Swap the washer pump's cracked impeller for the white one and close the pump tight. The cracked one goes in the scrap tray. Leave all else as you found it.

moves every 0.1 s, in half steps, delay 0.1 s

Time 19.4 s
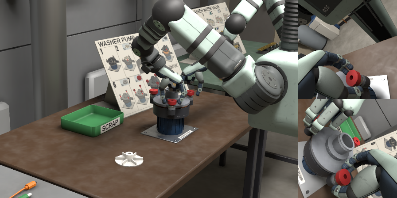C519 R540635653501600500403501525035t513515604i520563605m505563605r492534556e604542680 L524635628500600500400500497036t513485604i520437605m506437606r492466555e519555569

R502498500500598502500t500505500i500495500m500496500 L502500498500596500500t500495500i500505500
R502498500502554502500t500505500i500495500m500496500 L502498498500552500500t500495500i500505500m500506500
R502498498500494500500t500504500i500499500m500496500 L502498498500494502500t500496500i500505500m500501500
R500500498498432498500t500502500m500495500e530506580 L502500498500432502500t500501500i500503500m500501499e445510437
R503502496498398498500t500502499i500496499m500499499 L502500498500396500500t500495499i499502499m500504498
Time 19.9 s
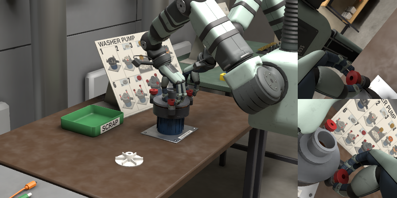C519 R540635653501600500428500570025t513521605i520559606m505558605r492534556e597539666 L524635628500600500412500548025t512480605i521443606m506442606r492466555e530551583

R503502496498392500500t500508498i500494499m500497499r500500498 L502498500500390498500t502489498i499504499m500507498r500500498
R503502496498398500500t500513496i499492498m500495498 L502498500500398500500t503486497
R505500497498398500500t500514496m500493498r500500497 L504496501500400500500t502490498i499504499r500500497
R503500496498398500500e546578607 L504496501500400500500
R503500496500392500500r500500498 L502498498500394500500m499505498r500500498
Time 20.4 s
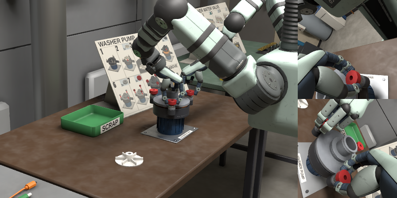C519 R540635653501600500401501483021t513523604i520556605m505558605r492534553e611553699 L524635628500600500410500456023t513479605i520444605m506444605r492466553e518556555

R503500496500386500500r500500498 L502496498500386500500r500500498
R501498496500406500500t500507499i500497500m500497499r500500499 L502496498500406500500t500495499i500501500m500502499r500500499
R501498496498450500500t500501500i500501500m500501500r500500501 L502496500502452500500t501500500i501500500m501500500r500500501
R501500496500484500500t500501500 Lt501501500i500499500m501500500
Rt500501499i500502500m500502500 Lm500499500
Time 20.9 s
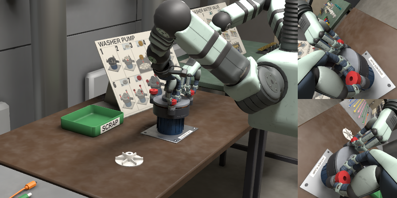C519 R540635653500600500437500422024t513520605i520555605m505557605r492534552e612560705 L524635628500600500461500408025t512481605i520444605m506444605r492466551e519556542

Rt500501499i500502500m500502500 Lt501500500i500498500
Rt500500499i500502500m500502500 L500500498t500501500i500498500m500498500
Rt500498500i500504500m500504500 Lt500504500i500495500m500495500
Rt500498500i500504500 Li500495500m500494500r500500502
Rt500498500 Lt500502500
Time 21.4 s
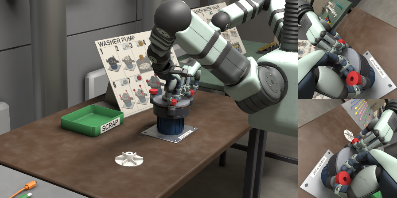C519 R540635653500600500437500422030t513518604i519559605m505561605r492534553e611560705 L524635628500600500461500408031t513484605i520440605m506440605r492466552e519556542

Lr500500502
Li500499500r500500502
Ri500501500r500500501
Ri500502500r500500502
Rm500501500r500500502
Rr500500502
hold
R502498500
R502498502500526500500 L502498498500526500500
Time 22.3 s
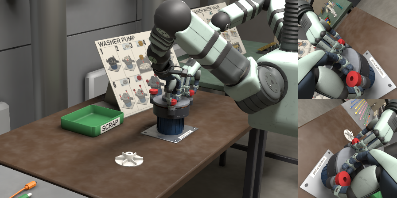C519 R540635653500600500437500422034t512516604i520563605m505563605r492534555e611560705 L524635628500600500461500408036t513485605i520437605m506437605r492466555e519556542

R501496504500574500500 L503498496498574500500
R503496505500604502500e506466475 L503500496500604500500
R504496503502608502500 L502500498500608498500
R502498500502604500500 L500500498500604498500
R500498498502602500500e442434393 L500500498500600500500
